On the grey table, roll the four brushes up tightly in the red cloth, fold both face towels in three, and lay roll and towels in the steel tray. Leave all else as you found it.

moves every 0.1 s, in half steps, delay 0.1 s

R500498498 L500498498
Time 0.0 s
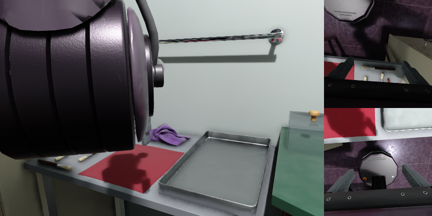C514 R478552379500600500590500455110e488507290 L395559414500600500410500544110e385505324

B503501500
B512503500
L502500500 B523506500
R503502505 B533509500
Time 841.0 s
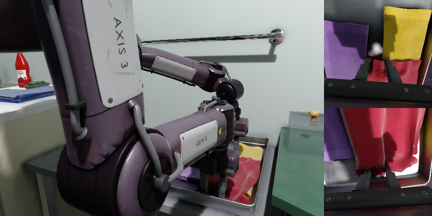C514 R530596385500600500586500448033e489532306 L553591435502600505587501451035e474502423

hold
L493496501500500500496
L490496501500500500496
L490498501500500500496
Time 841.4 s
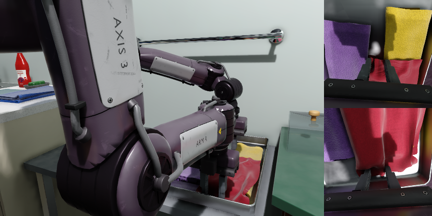C514 R530596385500600500586500448033e489532306 L552591435502600505587501451029e473503424

L492500500500500500496
L494498500500500500496
L494498500500500500496
L497500500500500500496
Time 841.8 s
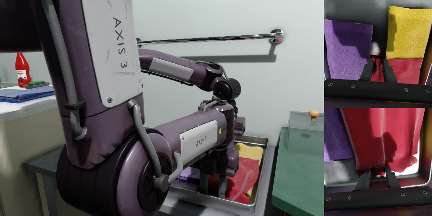C514 R530596385500600500586500448033e489532306 L551591436502600505587501451021e472504424

L499502499
L497502497
L496504498
L497506500
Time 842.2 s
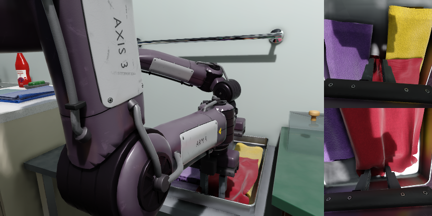C514 R530596385500600500586500448033e489532306 L551592436501600504587501451017e472504424

L499508499
L497510497
L496510498
L496510498
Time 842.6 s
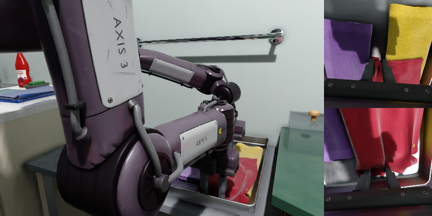C514 R530596385500600500586500448033e489532306 L551594436501600504587501451017e473503424

hold
hold
L497500500
hold
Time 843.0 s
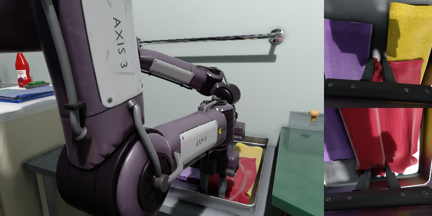C514 R530596385500600500586500448033e489532306 L551595436502600504587501451017e474503423

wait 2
R500500500 L496500498
R500502500 L496502498
hold
R499502499500500500497 L497500497500500500497
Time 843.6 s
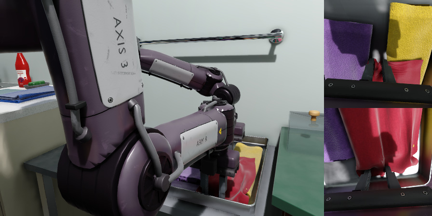C514 R530597386500600500586500448033e489532306 L551596436502600504587501451017e474503423

L497500497
L496502498
R499504499
hold
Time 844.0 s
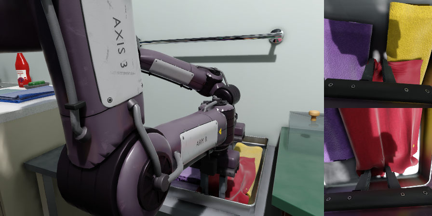C514 R530597386500600500586501448033e489532307 L551596436502600504587501451017e474503423

R497504497499500499497 L497502500500500500497
hold
R499504499500500500497 L496502498500500500497
hold
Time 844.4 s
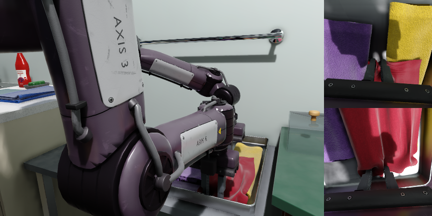C514 R530597386500600500586500448024e489532306 L551596436502600504587500451008e474503423

R497504497499500501497 L494502500500500500497
L494504500
R499502496499500499497
L494504500
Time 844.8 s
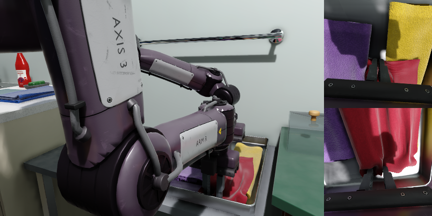C514 R530597386499600500586501448019e489532307 L551596436502600504587500451003e474503423

R499502499500500500497
R499504499
R499504499500500500497
L494502500
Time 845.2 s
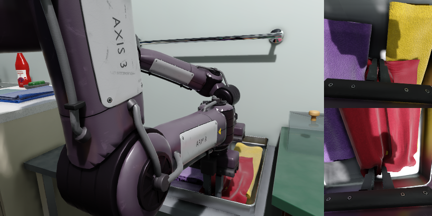C514 R530597386500600501586501448013e489532307 L551596436502600504587500451003e474503423

R500502497497502500497
L494504500
R497504497500500500497
L494504500
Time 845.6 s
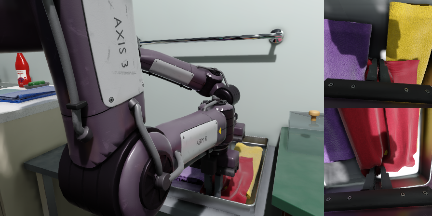C514 R530597386500600500585500448011e489532307 L551596436502600504587500451003e474503423

R497504497500500500497
hold
R499502499
hold
R499504499
L494502500
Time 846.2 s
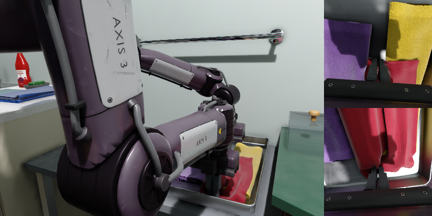C514 R530597386500600500585500448004e489532307 L551596436502600504587500451003e474502423

hold
L494504500
hold
R497502497
hold
R499504499
L494504500
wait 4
R497504497500500500497 L494504500501500501497
R497502497 L494502500
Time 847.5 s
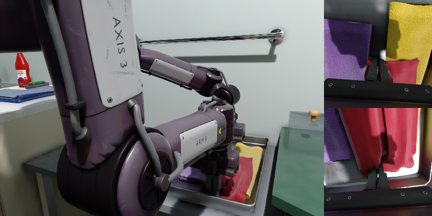C514 R530597386500600500585500448004e489532307 L551596436502600504587500451003e474502423

hold
R499500499 L494500500
R499498499 L494498500
R499496499 L496496501
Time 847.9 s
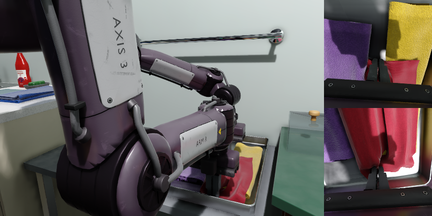C514 R530596386500600501585501448003e489532306 L551596436502600504587501451002e474502423

R496494498 L494492500
R496490498 L496490498
R497488500 L496488498
R497488500 L497488500
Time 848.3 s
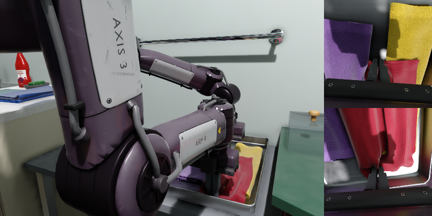C514 R530595386500600500585501448003e488532306 L551595436501600504587501451002e473503423

R496488501 L497486500
R496486501 L496484498
R496484501 L496484498
R494484500 L497482497
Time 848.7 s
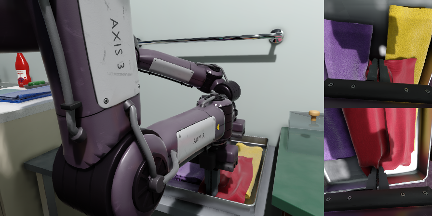C514 R529593386500600500585501448003e487532307 L551593436501600504587501451002e473503424

R493482501 L499480499
R494484503 L497482500
R497490500 L496488498
R499496499
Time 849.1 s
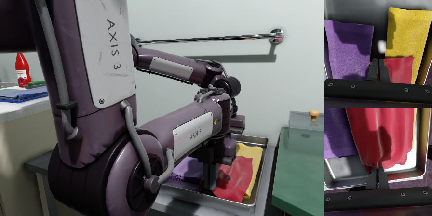C514 R528589386500600500585501448003e486532307 L551589436501600504587501451002e472504425

hold
hold
R499498499
R499492499 L499490499
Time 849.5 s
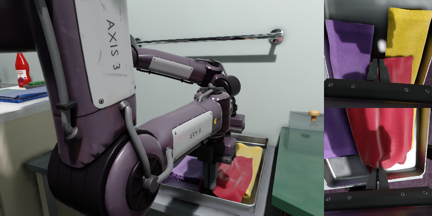C514 R528589386500600500585501448003e486532307 L550589436501600504587501451002e472504425

R499478499e503482506 L499476499e501480499
R499462499e503464506 L497460500e501464499
R499450499e503456506 L496450498e503454500
R497452497e503458506 L494452497e504454502
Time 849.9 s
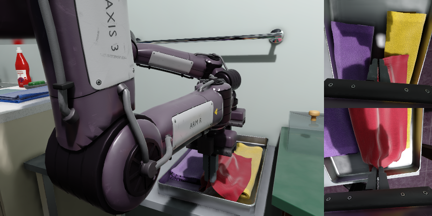C514 R529583386500600500585500448003e486528307 L551583436502600504587501451002e471500425

R499456499e503458506 L497454497e504454502
R500460500e504458504 L499458499e504454499
R500464500e506458503 L499464499e506454497
R499476499e507464502 L496476498e506460497
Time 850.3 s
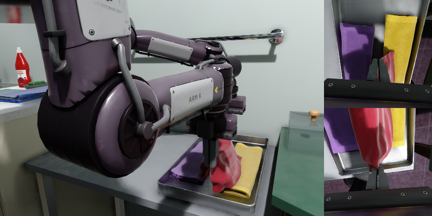C514 R528573387500600500585501448003e486519308 L551573436501600504587501451002e471491425

Re507482502 Le504478499
L499496499
R499498499 L499498499
hold
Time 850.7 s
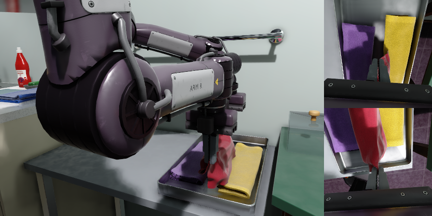C514 R528572386500600500585500448003e486514307 L550572436501600504587501451002e472487425

hold
hold
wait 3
R493484501 L491484502
R486472505 L486472505
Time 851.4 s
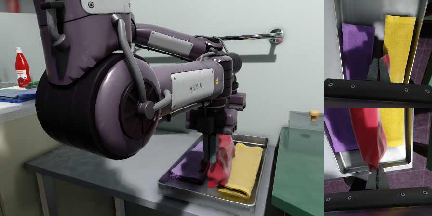C514 R528571386500600500585500448003e486514307 L550571436501600504587501451002e472487425

R480472508 L480472505
R478478509 L478480506
R474486510 L474488510
R470494514 L468494513
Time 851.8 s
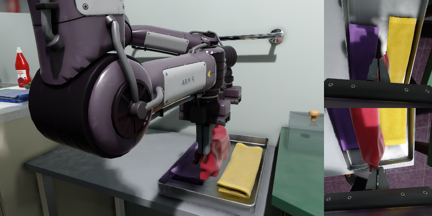C514 R524566389500600500585500448003e484514308 L547566438502600504587501451002e468489427

R462498518 L462496515
R460498518 L461496517
R461498517 L463498515
R464498514 L464498514
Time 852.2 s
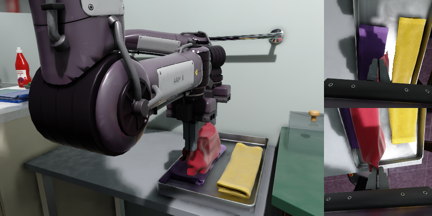C514 R516566393500600500585500448003e484514308 L539566442502600504587501451002e462492430

R468502513 L470502511
R474508510 L476506509
R481512506 L481510506
R487514504 L486514505
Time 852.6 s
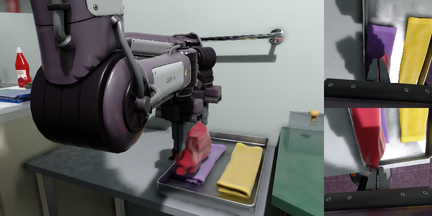C514 R510567396500600500585500448003e484514309 L533567445502600504587501451002e457495432

R494514500 L494514500
R503514497 L502514496501500499500
R510516493 L509514492
R513516491 L512514492
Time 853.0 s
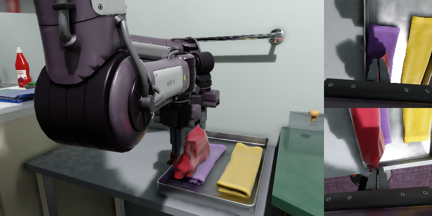C514 R509570396500600500585500448003e485514309 L532571445502600505587501451002e455495432

R515514489 L515512492
R515512489 L513512491
R515512489 L515510489
R516510491 L513508491
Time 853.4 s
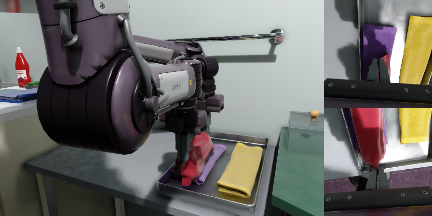C514 R513574394500600500585501448003e486514308 L536574443502600505587501451002e457495431

R516508491 L513508491
R515508489 L515508489
R516510488 L516508488
R519510488 L517506489
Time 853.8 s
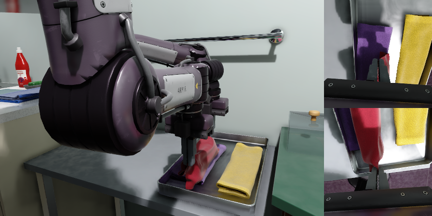C514 R516576392500600500585500448003e487514308 L539577442502600505587501451002e460493430

R519506488 L519506488
R519504488 L518504487
L510500491
R502500496 L502498496
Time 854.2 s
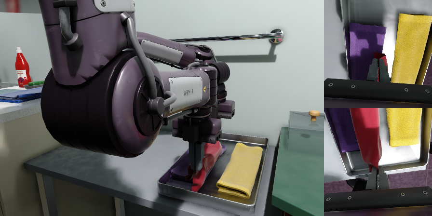C514 R521578390500600500585501448003e488514307 L544578439502600505587501451002e465491428

R499498499
hold
hold
hold
hold
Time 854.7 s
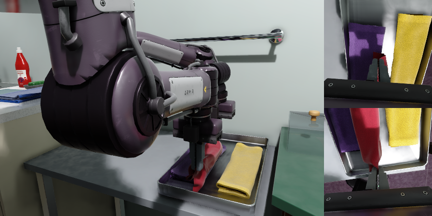C514 R521578390500600500585500448003e488514307 L544578439502600505587501451002e465491428

hold
L499498499
R504502496 L503500497
R512504492 L507502493
R516506491 L509504492
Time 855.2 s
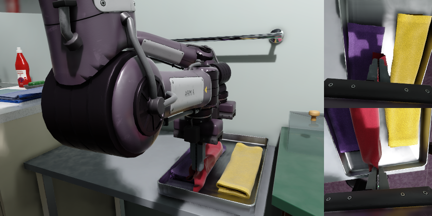C514 R522578390500600500585500448003e488514307 L544579439502600505587501451002e466491427

R516506491 L512504492500500500500
R515504492 L510504493
R513504491 L509502492
R513504491 L509502492
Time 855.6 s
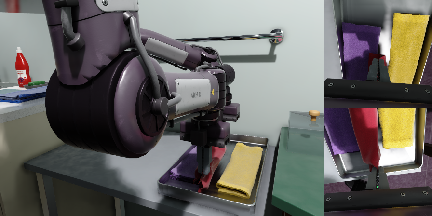C514 R525580388500600500585501448003e489514307 L547580438501600504587501451002e470488425

R512504492 L507502493500500500500
R509502495 L503502494
hold
hold
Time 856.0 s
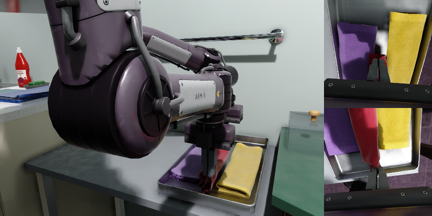C514 R528581387500600500585501448003e489514307 L549582437501600504587501451002e473487423

hold
hold
R499502499 L496498498
R499512499e503512506 L497510500e507508496
